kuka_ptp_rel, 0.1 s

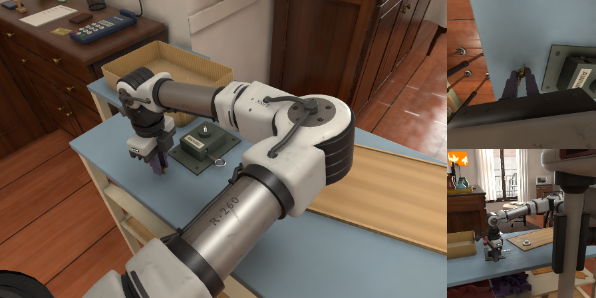R joints 6 98 -98 109 -85 79 -7, 560 354 39, 0 1 -100, 95 32 0, 16. Torso joints 576. Base. Camera 340 -130 576, 48 54 -70, 72 -70 -5

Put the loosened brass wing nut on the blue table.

PTP_REL {A1 -0.13, A2 -0.41, A3 -0.53, A4 -0.10, A5 -0.52, A6 -0.34, A7 0.14}
GRIP(0.2)
